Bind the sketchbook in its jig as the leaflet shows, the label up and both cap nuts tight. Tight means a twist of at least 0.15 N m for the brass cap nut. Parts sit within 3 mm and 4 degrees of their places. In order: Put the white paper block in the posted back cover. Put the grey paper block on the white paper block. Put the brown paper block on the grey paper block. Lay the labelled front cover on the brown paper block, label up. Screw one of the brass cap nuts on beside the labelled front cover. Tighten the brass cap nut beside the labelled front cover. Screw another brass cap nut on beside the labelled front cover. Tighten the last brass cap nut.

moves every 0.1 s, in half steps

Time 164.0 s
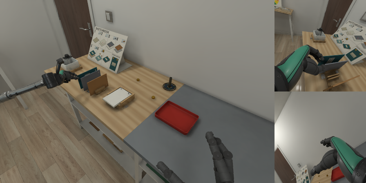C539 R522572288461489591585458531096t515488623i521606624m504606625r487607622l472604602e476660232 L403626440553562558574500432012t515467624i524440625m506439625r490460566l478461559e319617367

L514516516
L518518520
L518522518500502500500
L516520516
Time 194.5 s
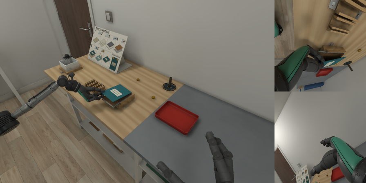C539 R522572288461489591585458531096t515488623i521606624m504606625r487607622l472604602e476660232 L447638417598505519503400509000t514460625i524448625m506446625r490457556l478458551e338637361

L500502500497498494500
L498504500495498487500
L498504500494500483500
L498504500496500485500
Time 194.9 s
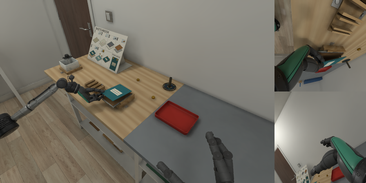C539 R522572288461489591585458531096t515488623i521606624m504606625r487607622l472604602e476660232 L446639418598496519494401513000t514460625i524448625m506446625r490457556l478458551e337640360

L500502500497498490500
L500502498496500496500
L500504498496500500500
L500502500496500502500
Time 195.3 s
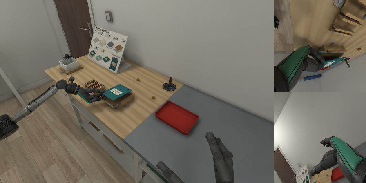C539 R522572288461489591585458531096t515488623i521606624m504606625r487607622l472604602e476660232 L446639417598494520491402516000t514460625i524448625m506446625r490457556l478458551e337642359

L502502502496500504500m500507497
L502500502496500504500
L500502500496500504500
L500500500495500505500e501488508
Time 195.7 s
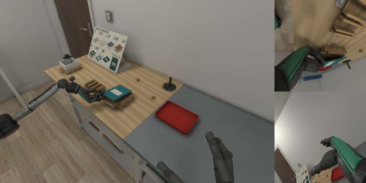C539 R522572288461489591585458531096t515488623i521606624m504606625r487607622l472604602e476660232 L447640418598498520494402519000t514460625i524448625m506446625r490457556l478458551e338641359

L502500502495500505500
hold
hold
hold
